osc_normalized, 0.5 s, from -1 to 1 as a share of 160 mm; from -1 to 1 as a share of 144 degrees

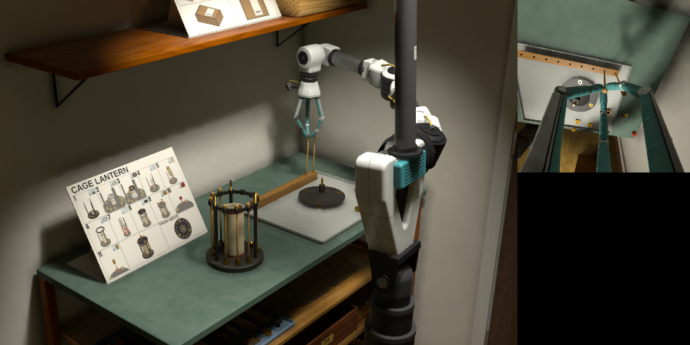R 646 -523 199, 0 1 -100, -36 -93 0, 6, tips 0 -7 199, 9 6 199, -9 5 199. Base. Camera -777 1592 1108, 57 -73 -38, -79 -61 0

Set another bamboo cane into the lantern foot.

[-0.154, 0.235, 0.298, -0.001, 0.001, 0.000, 0.96, 0.000, 0.000, 0.000, 0.000, 0.000, 0.000, 0.000, 0.000, 0.000, 0.000, 0.000, 0.000]
